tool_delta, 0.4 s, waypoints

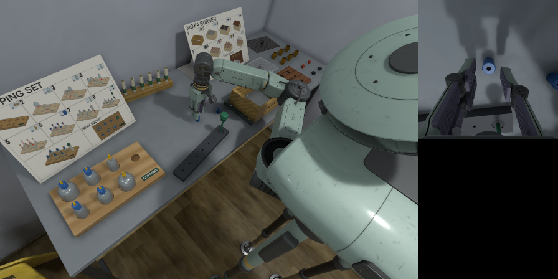R 33 732 722, 0 100 0, 70 0 72, 33. Base. Camera 1610, 9 79 61, 99 -11 0

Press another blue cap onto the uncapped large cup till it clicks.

R500501506499500500500 B500500500
